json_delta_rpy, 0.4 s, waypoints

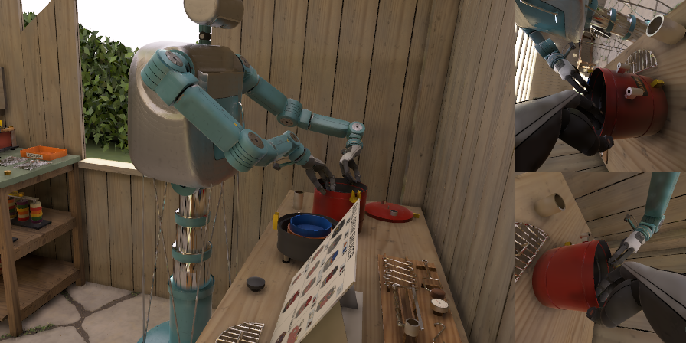R 436 163 960, 56 -15 -82, 36 93 7, 23, tips 15 28 124, 21 65 125, 4 66 125. L 513 336 959, 49 -31 -82, 45 89 -7, 23, tips 15 -28 124, 22 -66 125, 4 -66 126. Base. Camera 663 -1216 1401, -32 91 -27, 94 35 6

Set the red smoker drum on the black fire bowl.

{"right": {"position": {"x": 0.2, "y": -0.4, "z": -15.5}, "rotation": {"roll": -0.1, "pitch": 0.0, "yaw": 0.3}, "grip": 0.13, "thumb": {"thumb_x": 0.0, "thumb_y": 5.0, "thumb_z": 0.0}, "index": {"index_x": 0.0, "index_y": -5.0, "index_z": 0.0}, "middle": {"middle_x": 0.0, "middle_y": -5.0, "middle_z": 0.0}}, "left": {"position": {"x": -0.2, "y": -0.3, "z": -15.5}, "rotation": {"roll": 0.0, "pitch": -0.1, "yaw": 0.0}, "grip": 0.10, "thumb": {"thumb_x": 0.0, "thumb_y": -6.0, "thumb_z": 0.0}, "index": {"index_x": 0.0, "index_y": 9.2, "index_z": 0.0}, "middle": {"middle_x": 0.0, "middle_y": 5.0, "middle_z": 0.0}}}
